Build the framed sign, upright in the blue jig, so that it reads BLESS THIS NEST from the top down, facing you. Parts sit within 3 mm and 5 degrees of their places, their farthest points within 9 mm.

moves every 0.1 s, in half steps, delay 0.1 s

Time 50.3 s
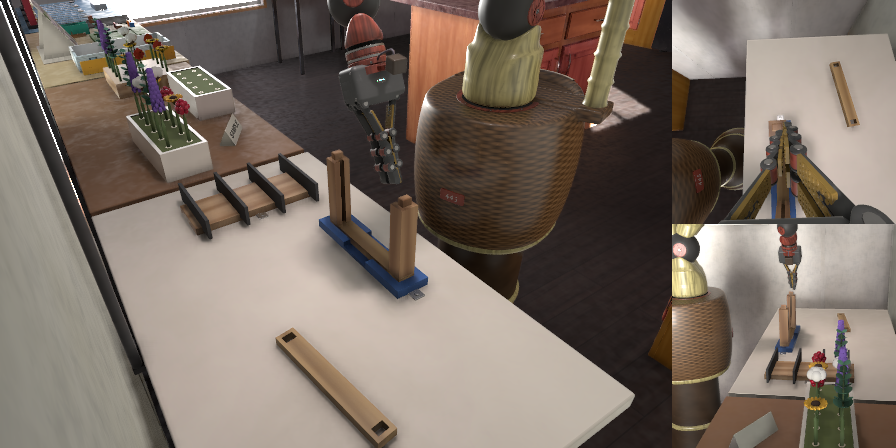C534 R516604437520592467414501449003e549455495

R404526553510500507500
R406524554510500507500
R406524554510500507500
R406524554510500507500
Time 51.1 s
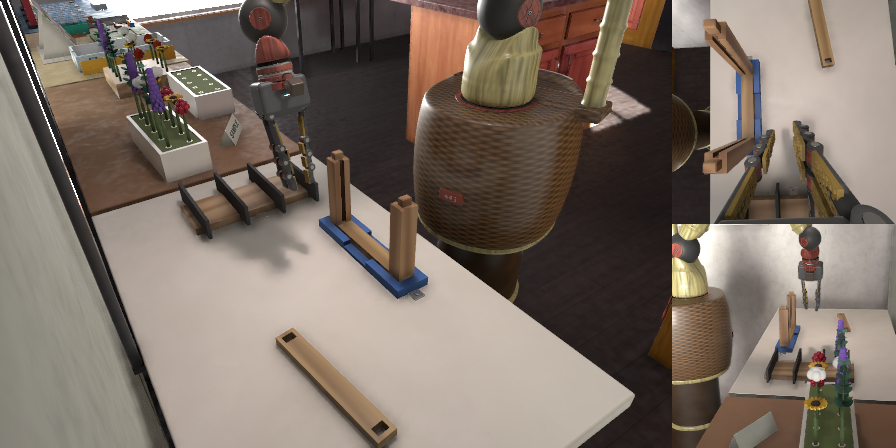C534 R474616459514597479414501448029e524468498

R407524552510500507500
R407524552509500509500
R408524551509500509500
R407524549510500507500
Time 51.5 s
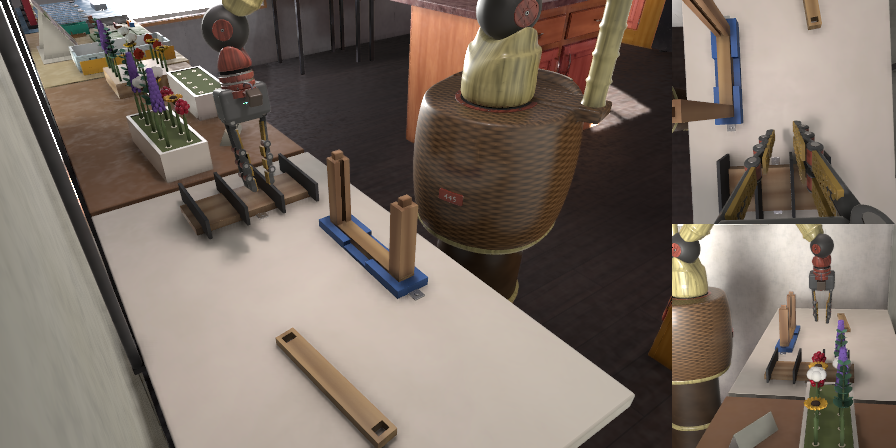C534 R453622470510598486414501448029e513477501

R407524549511500508500
R408524551511500508500
R408522551509500509500
R410522549509500509500
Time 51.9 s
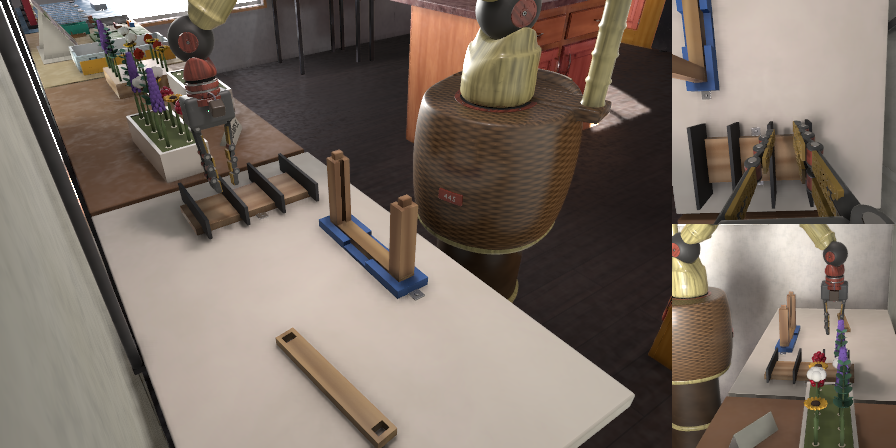C534 R432628481506600493414502448029e502488504

R415524548509500509500
R433524536508498506500
R453524526507498505500
R476518513504500505500
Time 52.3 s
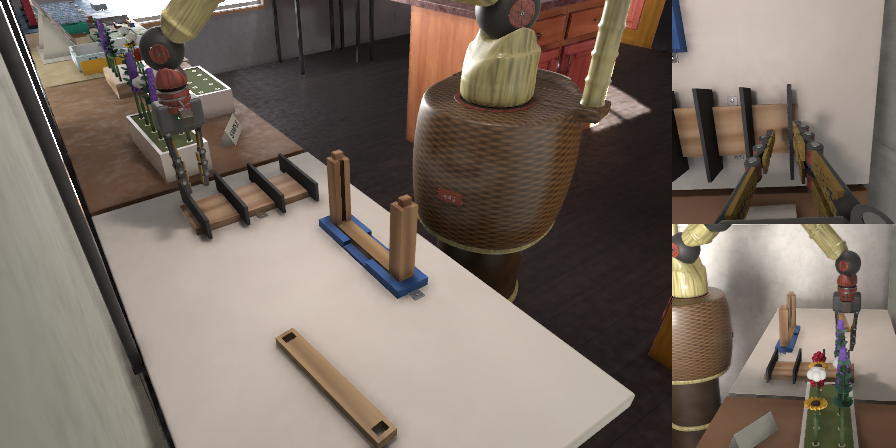C534 R416634490503600498415502448029e494498506

R494512505
R502504501
hold
hold
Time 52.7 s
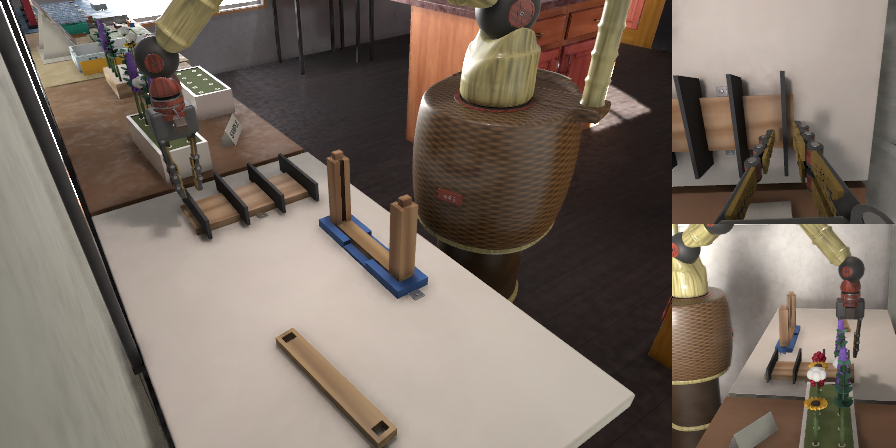C534 R413636491501600499415501448029e493500506

hold
hold
R504496498
hold
hold
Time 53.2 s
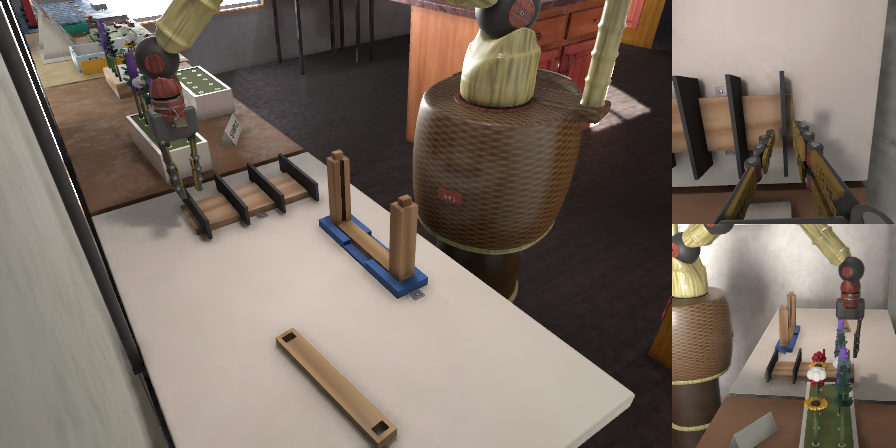C534 R413637491501600499415501448029e493500506

hold
R504508498
R503522495502500501500
R506534495
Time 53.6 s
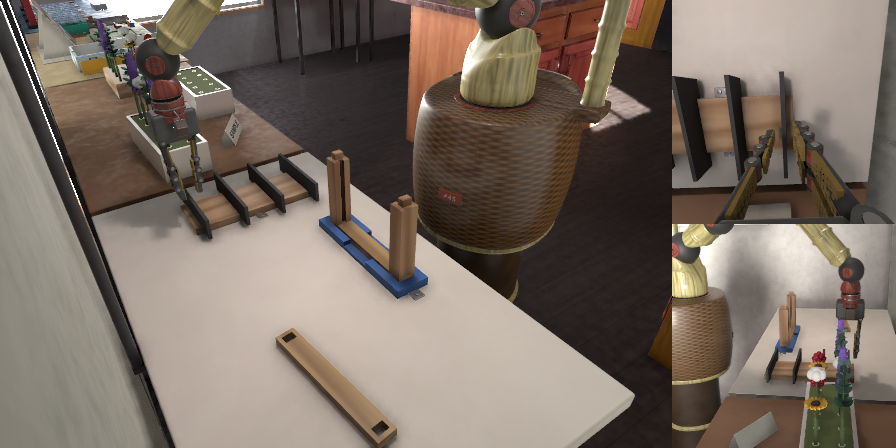C534 R414639491501600500415501448029e492502505

R503534495
R503528500
R502520501
R503508500
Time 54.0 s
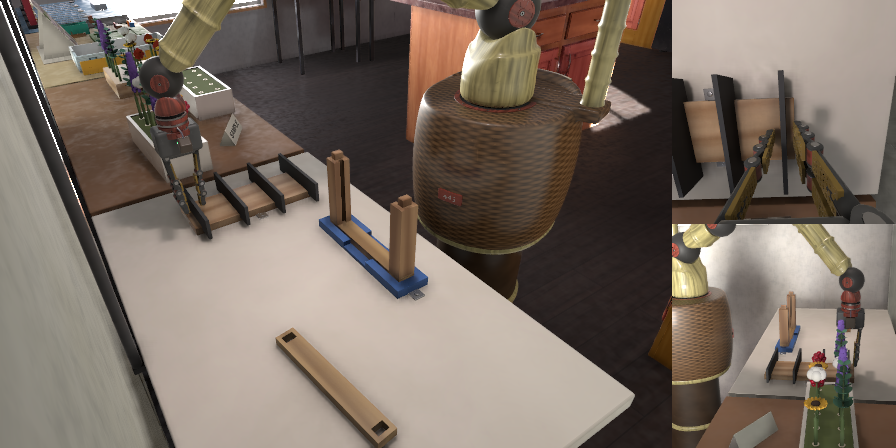C534 R414646490501600500415501448029e490506505

hold
hold
R503496502499500502471
hold
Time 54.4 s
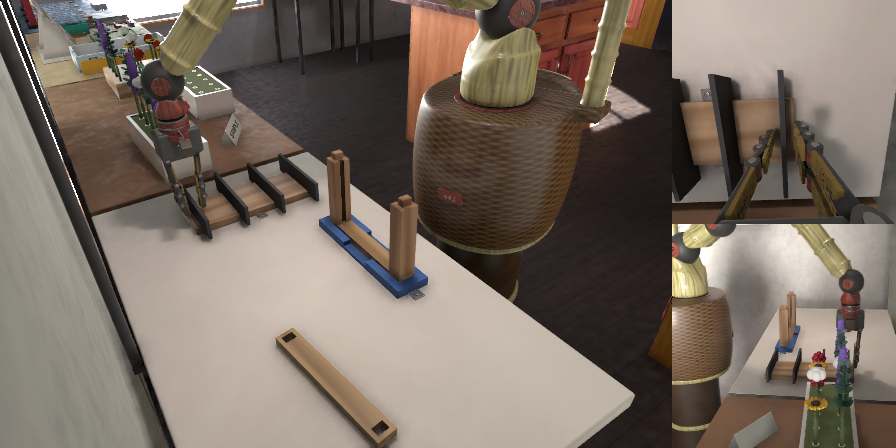C534 R414647490501600500415500448029e490506505

R502496501500500500500
R503496500
hold
hold
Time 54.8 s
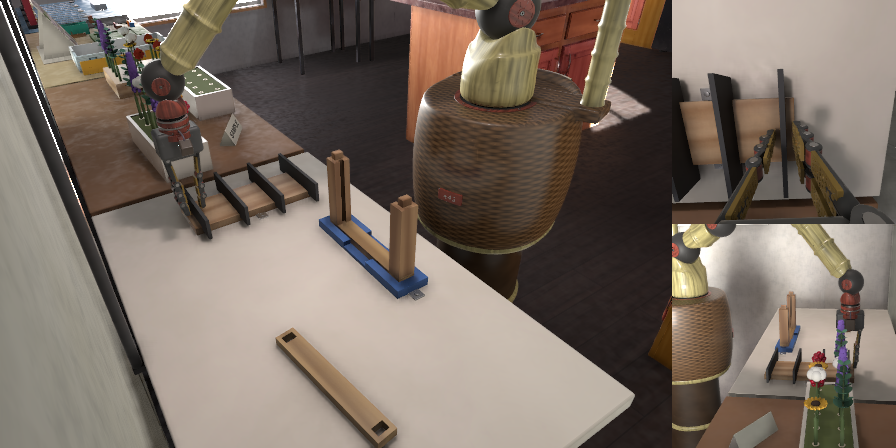C534 R414647490501600500415500448020e490506505

hold
hold
hold
hold
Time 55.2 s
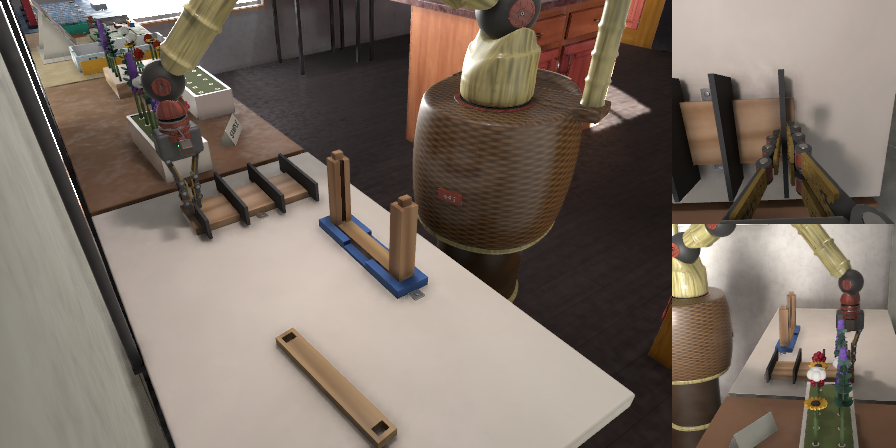C534 R414647490501600500415500448007e490506505

hold
hold
R503478500
R506458499
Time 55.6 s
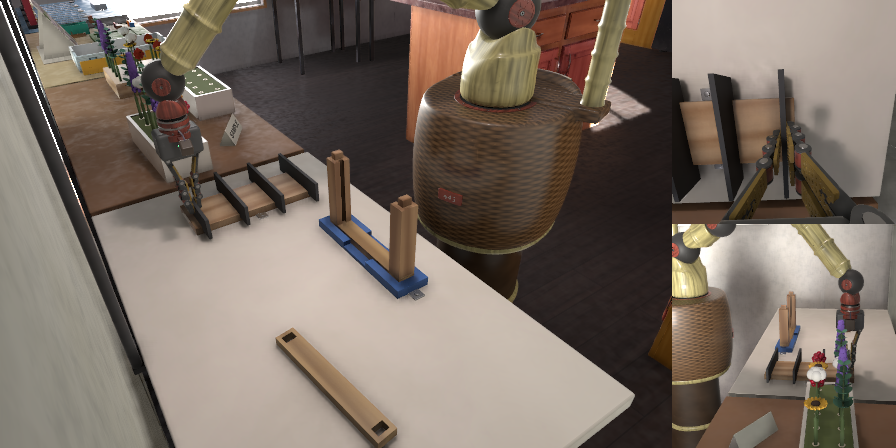C534 R414646490501600500415501448007e490505505

R515444496
R531444490
R554444479
R577446471500500500500
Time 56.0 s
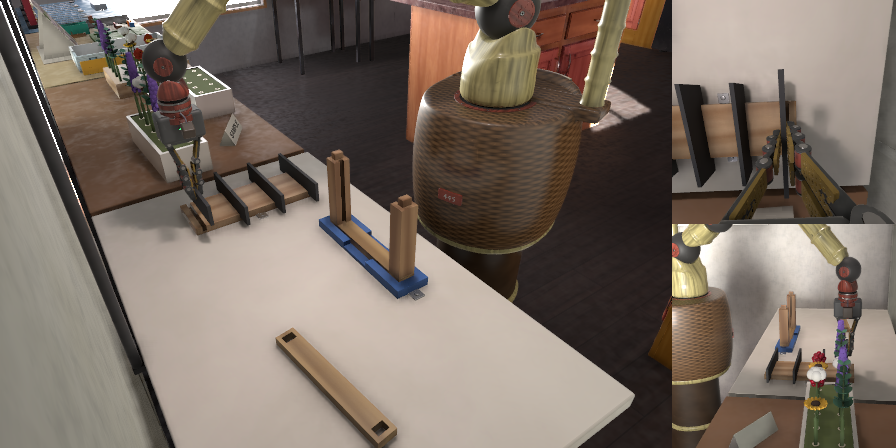C534 R420635488500600500415500448007e497494504

R589450467
R593450468
R593452468
R593452468
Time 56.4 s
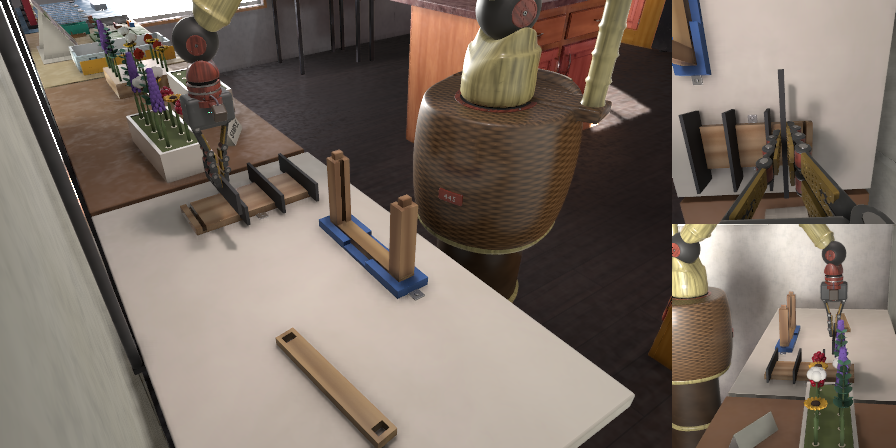C534 R440624480499600500415499448007e511479501

R593452468498500499500
R593452468
R595454466
R593452465
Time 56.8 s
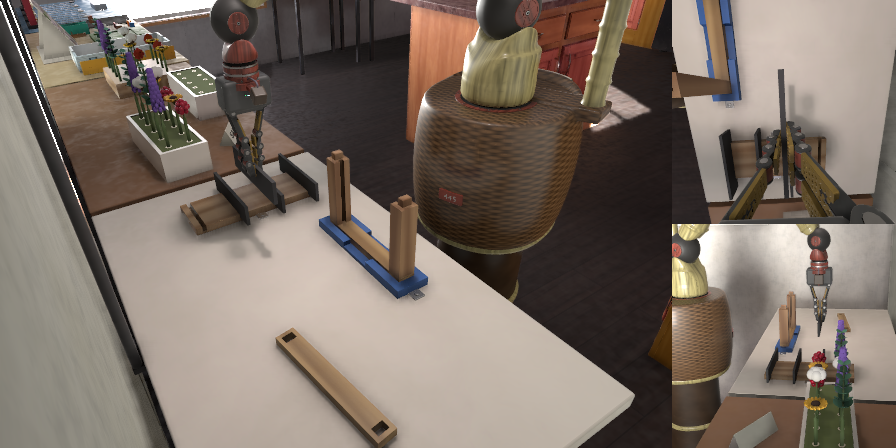C534 R460615473499600499415498448007e526467499

R592452467
R593454465
R595456466
R595456466
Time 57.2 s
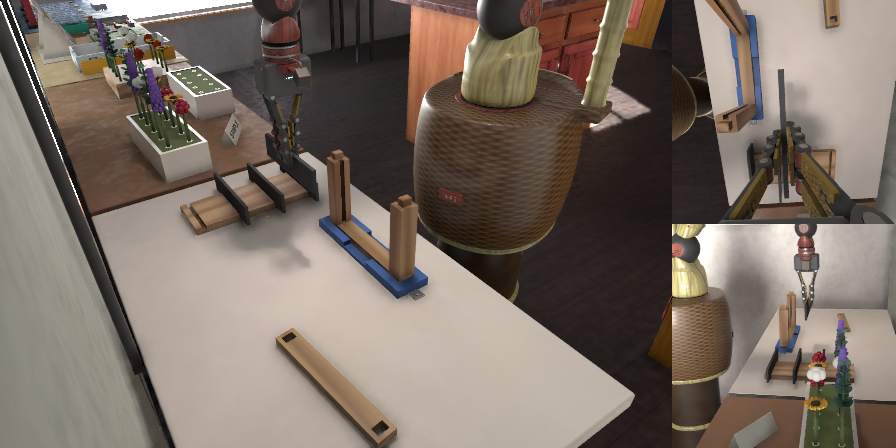C534 R480605466498600499415498448007e543457499

R596458465498500499500
R596462465
R595470466
R589478467
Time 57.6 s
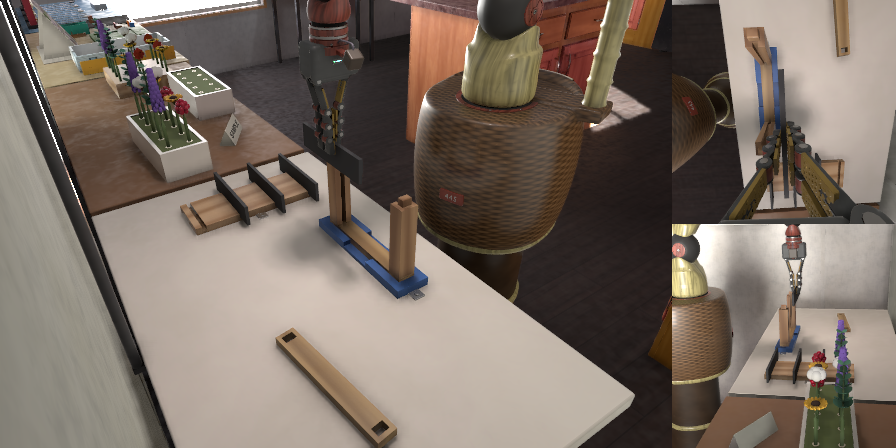C534 R500598459498600499415498448007e559451501

R573490473
R554502479
R528510488
R510510497
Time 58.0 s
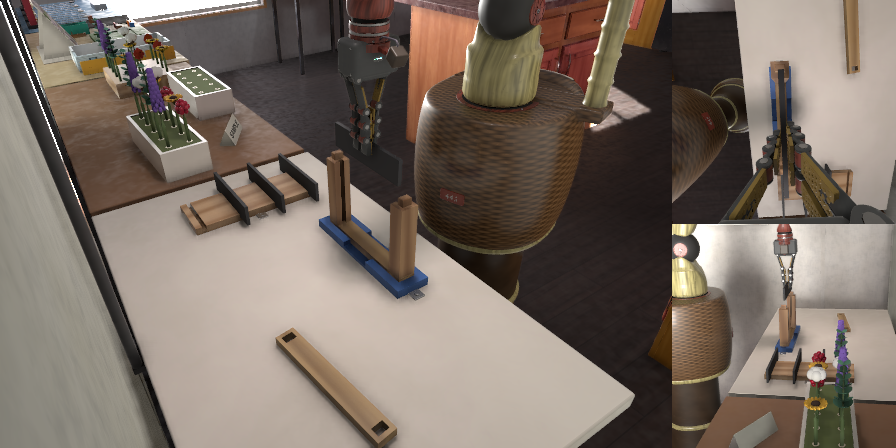C534 R512598454498600499415498448007e564450501

R500506503
hold
hold
hold
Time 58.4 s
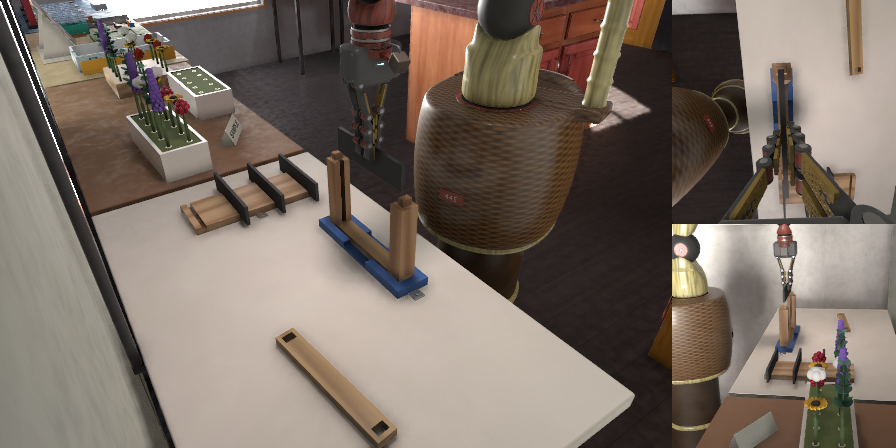C534 R513599454499600499415499448007e564450500

hold
hold
R498496503
hold
R498498503
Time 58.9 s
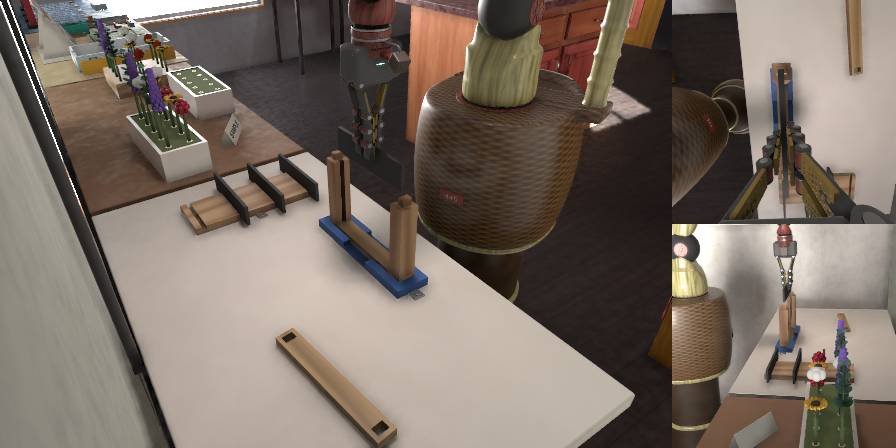C534 R512599454499600499415499448007e564450500

hold
hold
R500496503
R500500503
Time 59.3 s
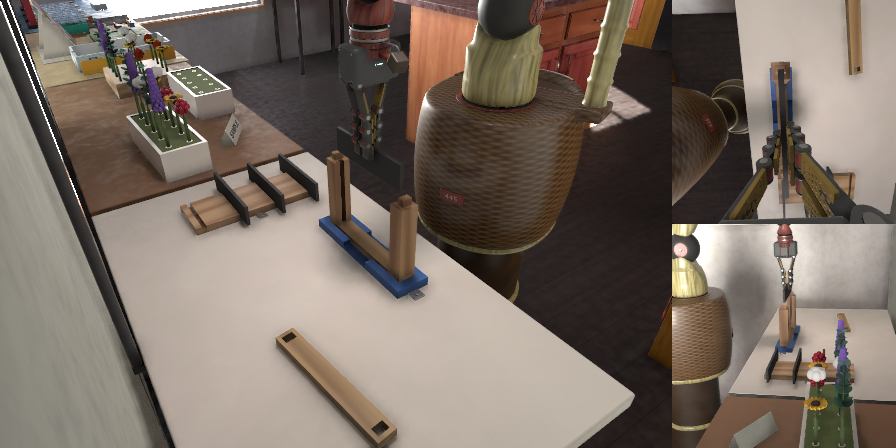C534 R512599454499600499415499448007e563450500

R502506504
R502514504501500498500
R500518503
R499520502
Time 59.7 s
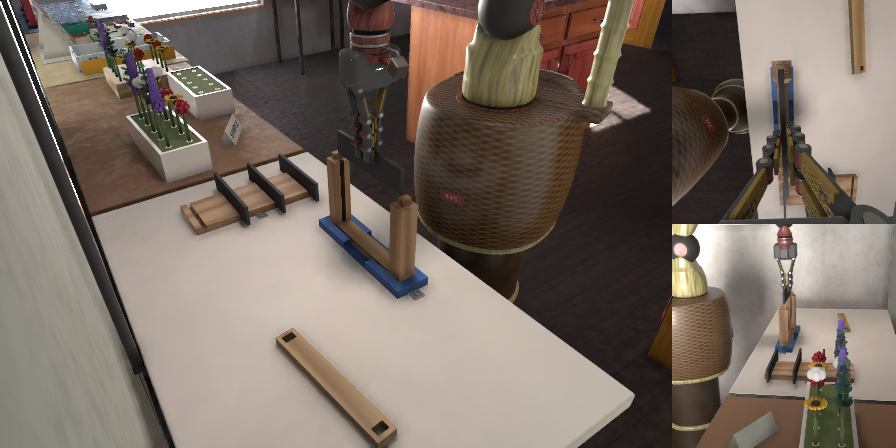C534 R512602454500600500415500448007e561451498

R500520503
R502524504
R503534502
R502550501
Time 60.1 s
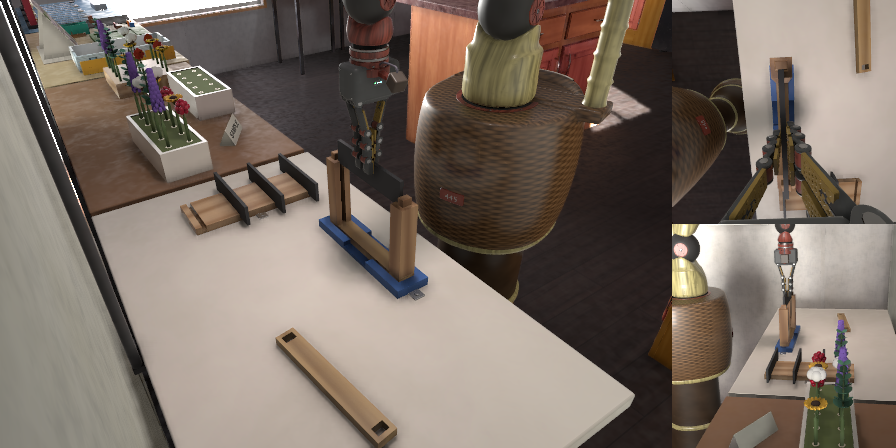C534 R512609454500600500415500448007e557453494

R500560500
R500566503
R500568503
R503568502
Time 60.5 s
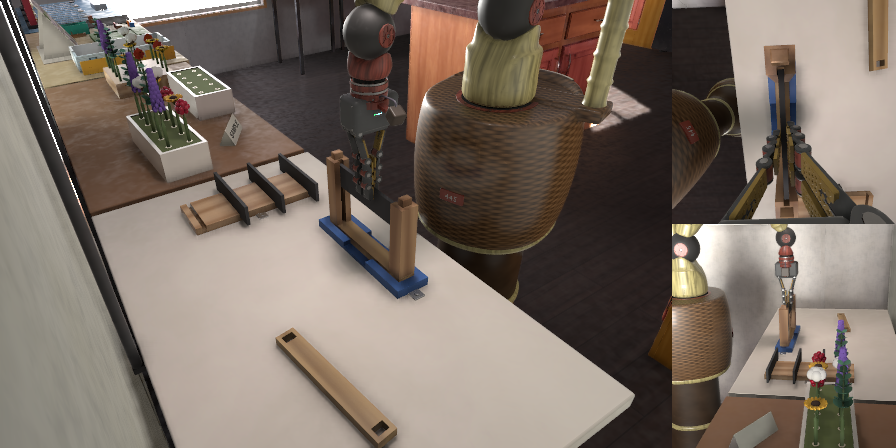C534 R512624454500600500415500448007e547461485

R503566502
R503562502499502502500
R500554503
R502540501
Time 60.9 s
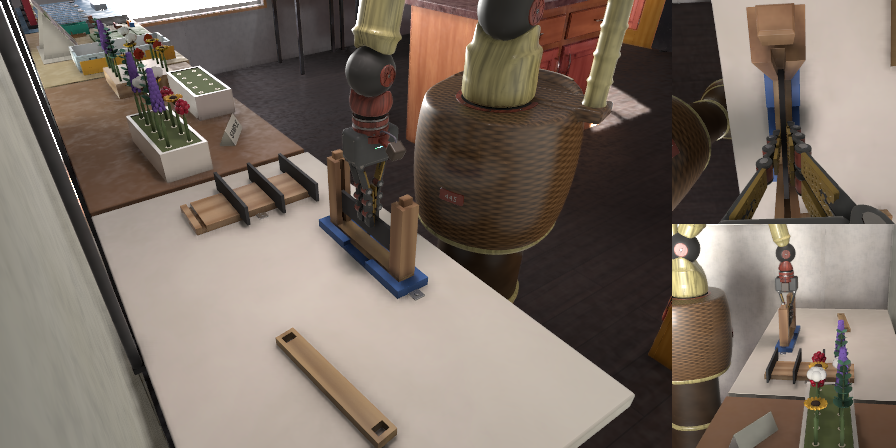C534 R512638454499600500414499449007e538470477

R503526502
R500512503
hold
hold
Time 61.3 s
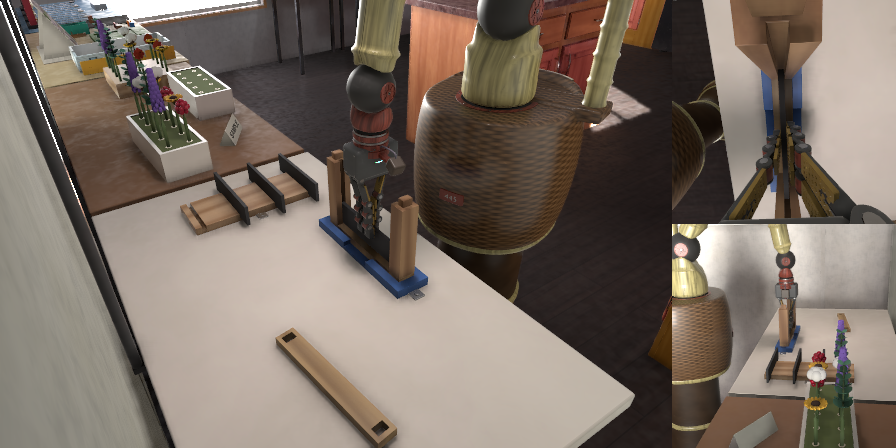C534 R512642454499600499414499449007e536473475

R502496501500500500515
hold
hold
hold
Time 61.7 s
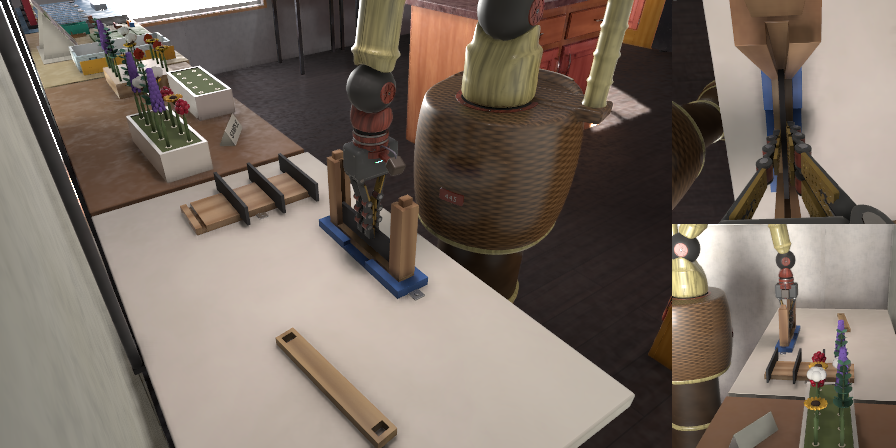C534 R513642454499600500414499449007e536473475

hold
hold
hold
hold
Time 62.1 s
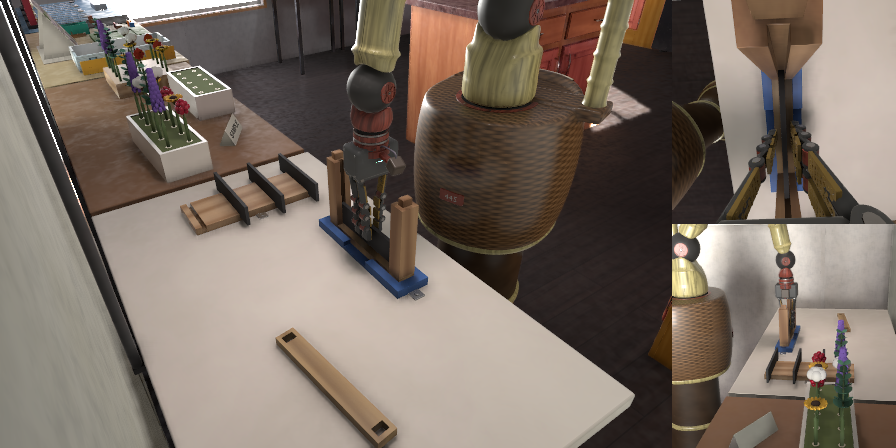C534 R513642454499600500414499449022e536473475

hold
hold
R500480503
R500458503500500500507
R497432508
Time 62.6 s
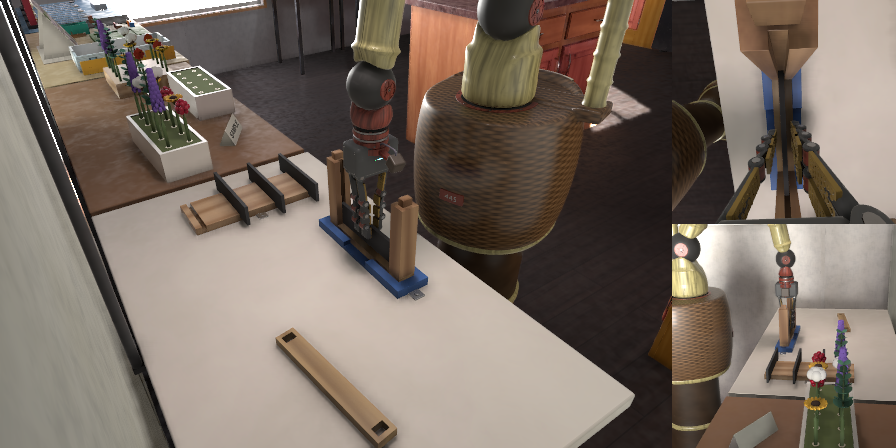C534 R512638454499600500414499449022e538470477

R494416515
R487406525
R481402533
R479402537
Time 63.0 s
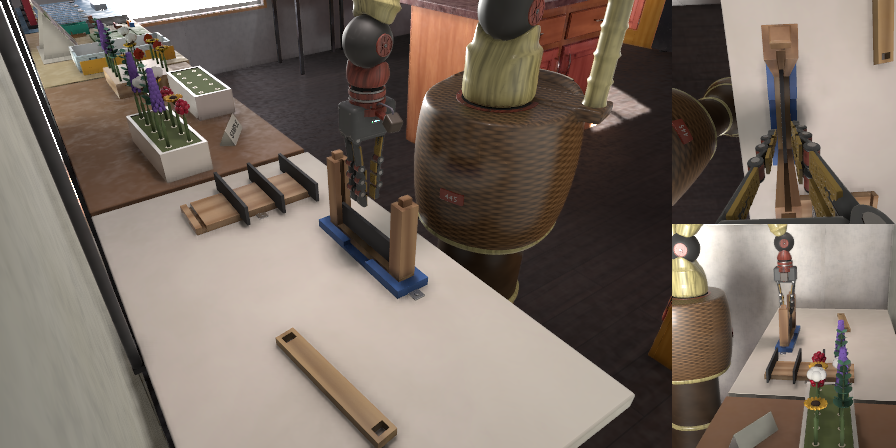C534 R510619458499600499414499449029e550458491

R479402537
R478404541
R474410548
R466428562
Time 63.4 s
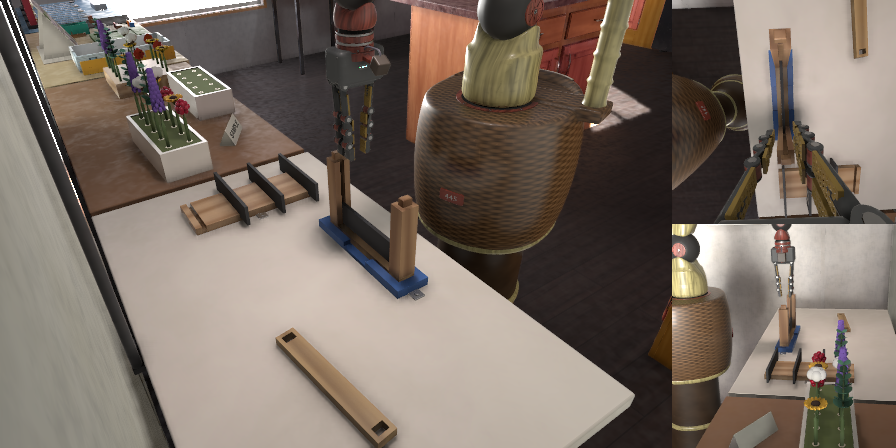C534 R505598467499600499414499449029e562450506

R459450576
R452484586
R448514588
R450540585
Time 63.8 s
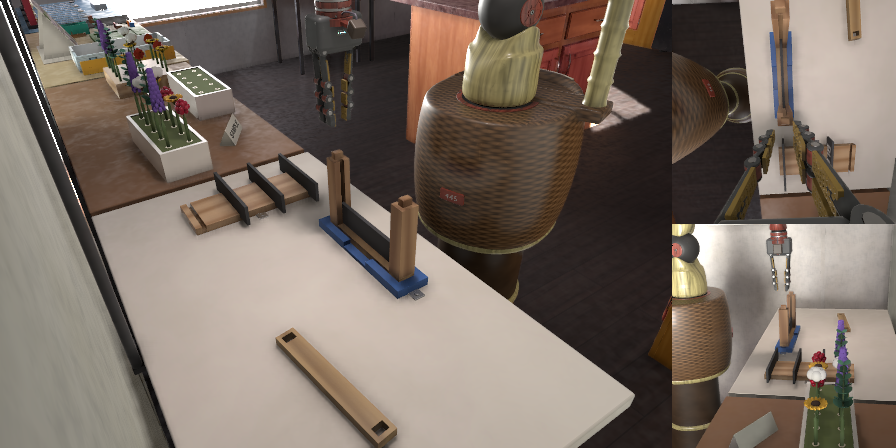C534 R495594484500600498414499449029e562449512

R455552581
R460562577
R463566574
R462568571
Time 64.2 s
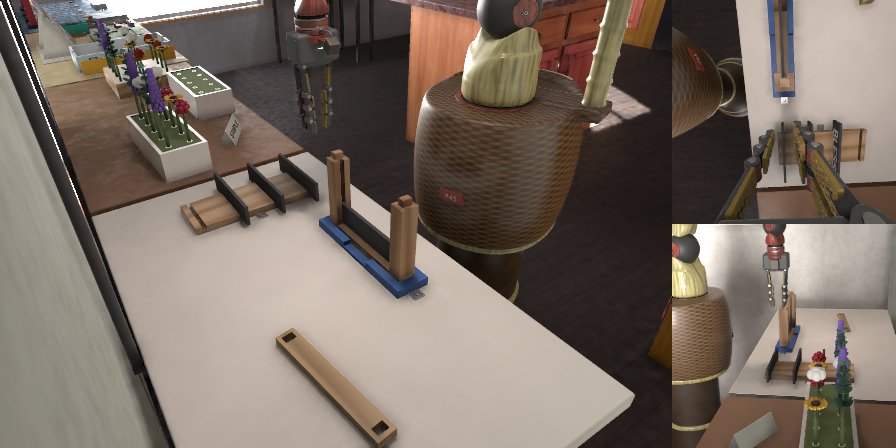C534 R486607500501600498414500449029e547454514

R462568571
R462568571503500500500
R465568571
R466566566
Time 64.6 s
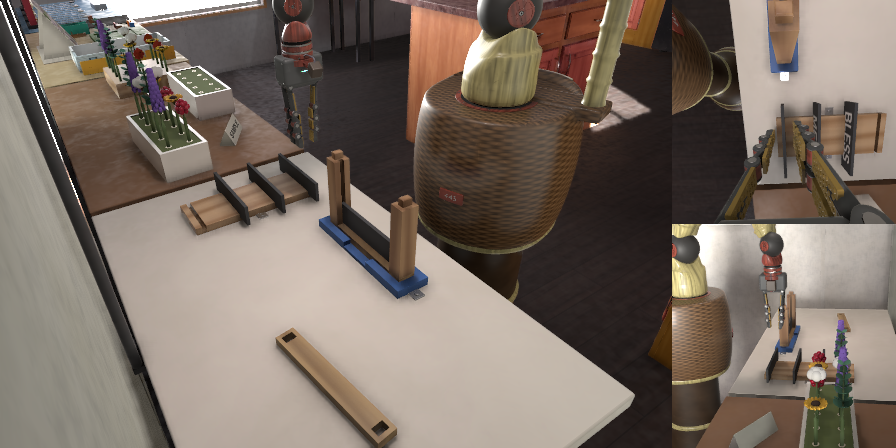C534 R477622515502600499414501449029e530463520

R469562561
R477552547e441540522
R487542532
R496530517
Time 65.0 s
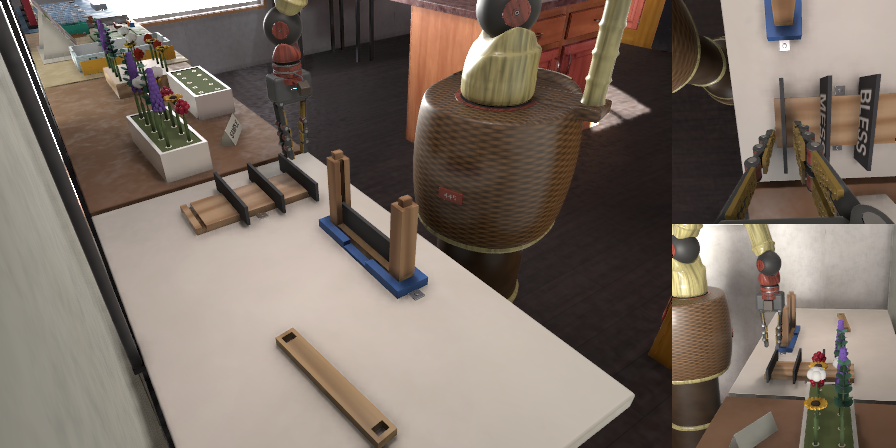C534 R471633525501600499414501449029e518471525

R501518506
R500504500
hold
hold
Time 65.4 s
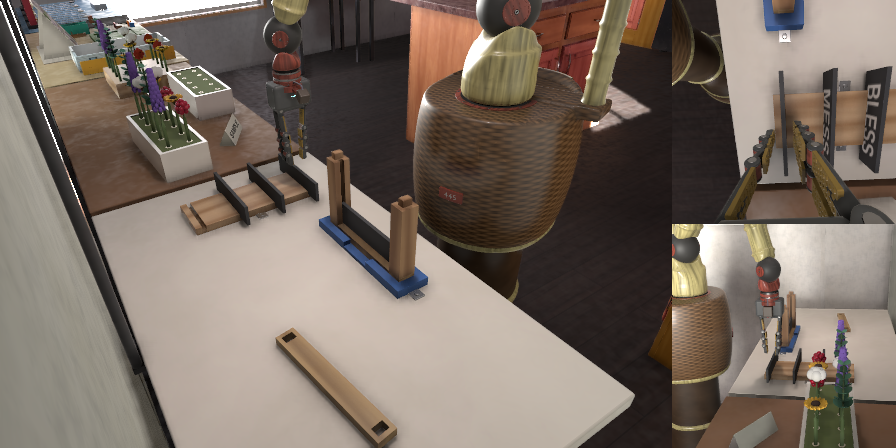C534 R471636526501600499414501449029e516473525

hold
hold
R504498501
hold
hold
R503496500
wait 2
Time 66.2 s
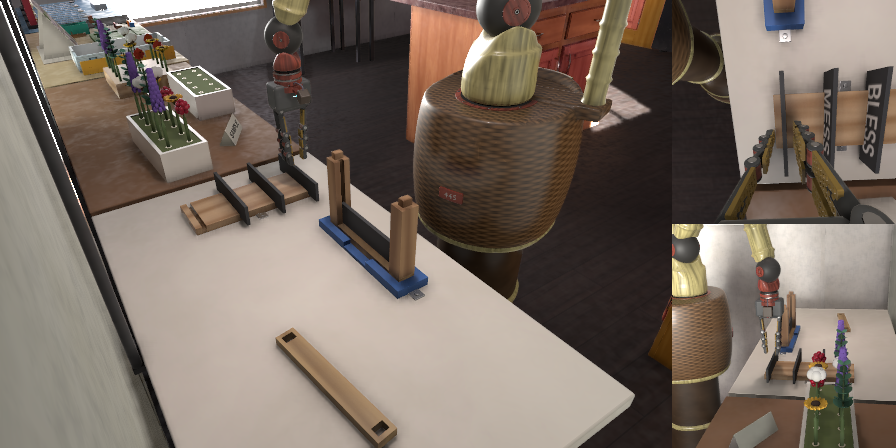C534 R471636526501600500414501449029e516473525

R504510498500498500500
R505524496
R505532496
R504534498
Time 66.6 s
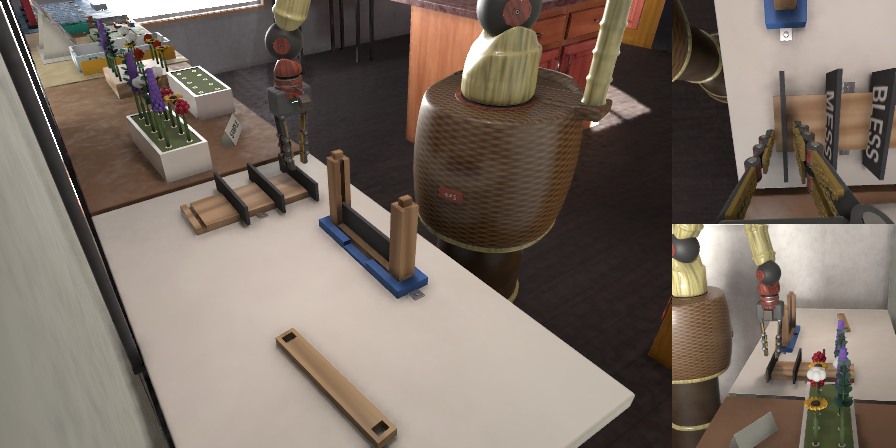C534 R471641525501600500415501448029e513476525

R503530500
R503522500
R502508501
R504500501
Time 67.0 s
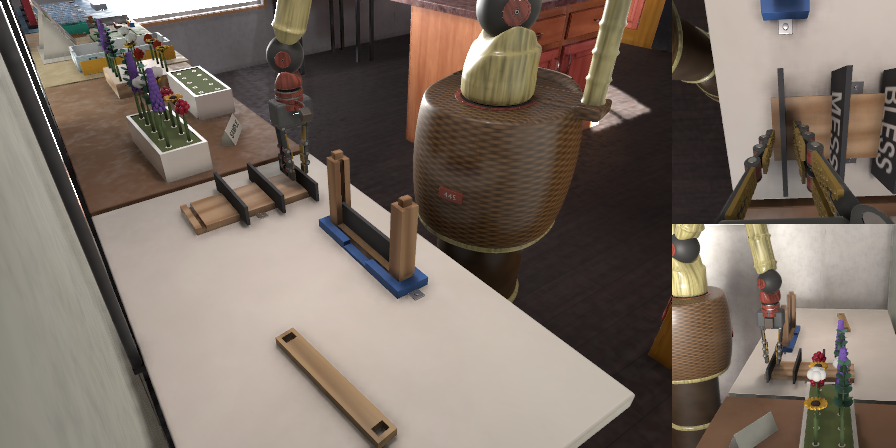C534 R471647525501600500415501448029e509480525

hold
R503496500499500502471
hold
hold
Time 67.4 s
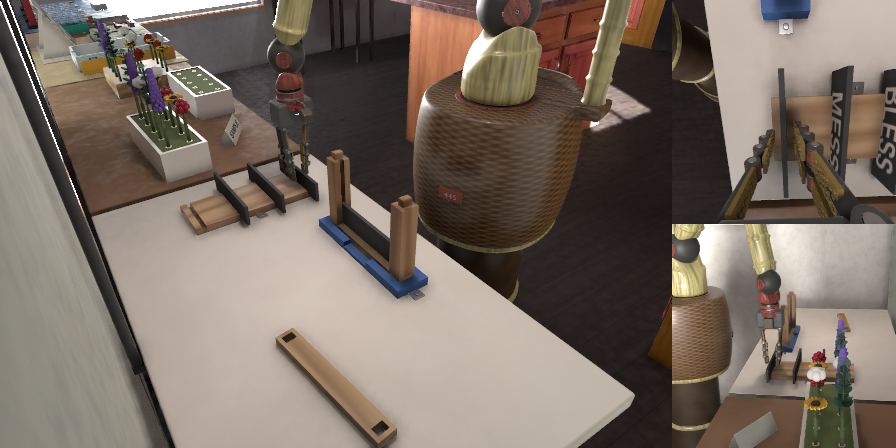C534 R472647525501600499415500448029e510480525

hold
hold
hold
hold
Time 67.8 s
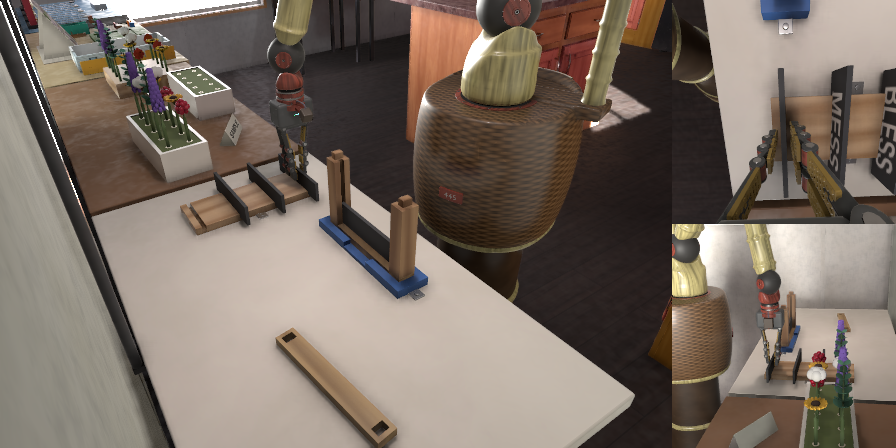C534 R471647525501600499415500448012e510480525

hold
hold
hold
hold
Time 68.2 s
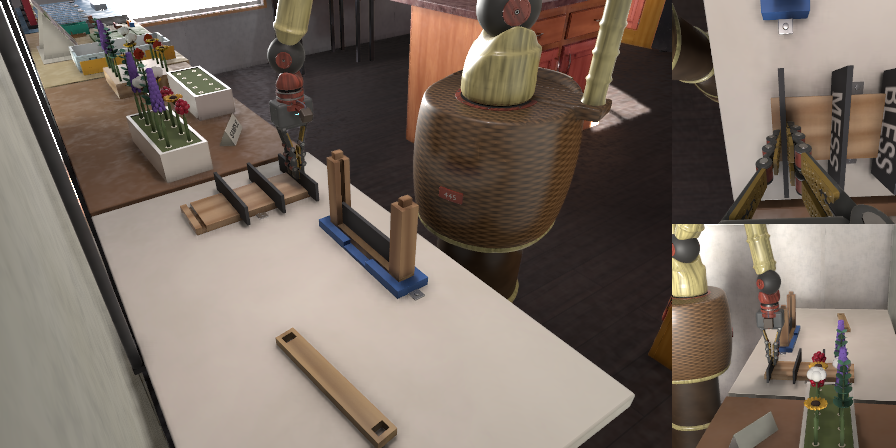C534 R471647525501600499415500448007e510480525

hold
R504480501
R504460501
R505444496
